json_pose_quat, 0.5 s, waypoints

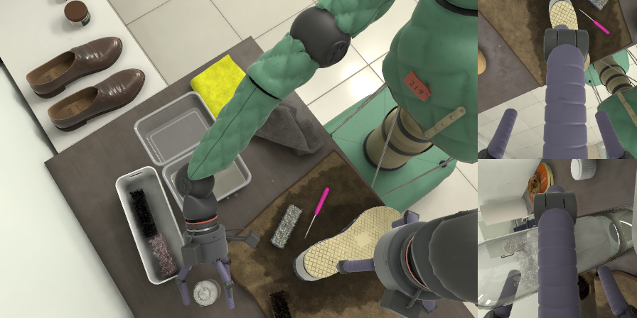R 784 69 827, 38 84 -39, 30 -52 -80, 102. L 547 158 1107, 0 0 -100, 0 -100 0, 102. Camera 722 55 1706, -16 -22 -96, -82 57 0
{"right": {"position": [0.784, 0.069, 0.827], "rotation": [0.491, -0.834, -0.035, -0.250], "gripper": 0.102}, "left": {"position": [0.547, 0.158, 1.107], "rotation": [0.000, 1.000, 0.000, -0.001], "gripper": 0.102}}

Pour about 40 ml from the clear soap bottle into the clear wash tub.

{"right": {"position": [0.787, 0.068, 0.826], "rotation": [0.488, -0.833, -0.038, -0.257], "gripper": 0.049}, "left": {"position": [0.547, 0.158, 1.106]}}
